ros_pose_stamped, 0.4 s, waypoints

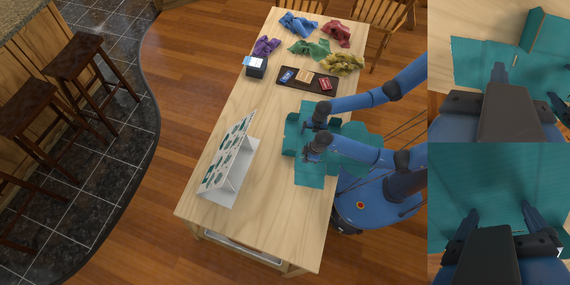R 504 -37 15, 0 0 -100, 100 1 0, 90. L 534 158 60, 11 0 -99, 2 -100 0, 0. Base. Camera 769 807 1296, 17 -47 -87, -97 -22 -7
right_pose: {position: {x: 0.5038, y: -0.0368, z: 0.0148}, orientation: {x: 0.703, y: 0.711, z: -0.001, w: 0.001}}
right_gripper: {position: 0.0901}
left_pose: {position: {x: 0.5341, y: 0.1581, z: 0.0603}, orientation: {x: 0.998, y: 0.009, z: 0.057, w: 0.001}}
left_gripper: {position: 0.0000}
base: {forward: 0.0000, left: 0.0000, turn_left: 0.000}

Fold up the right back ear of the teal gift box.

right_pose: {position: {x: 0.5029, y: -0.0363, z: 0.0037}, orientation: {x: 0.703, y: 0.711, z: 0.000, w: 0.001}}
right_gripper: {position: 0.0902}
left_pose: {position: {x: 0.4392, y: 0.1880, z: 0.0498}, orientation: {x: 1.000, y: 0.009, z: 0.007, w: 0.001}}
base: {forward: 0.0000, left: -0.0002, turn_left: 0.000}
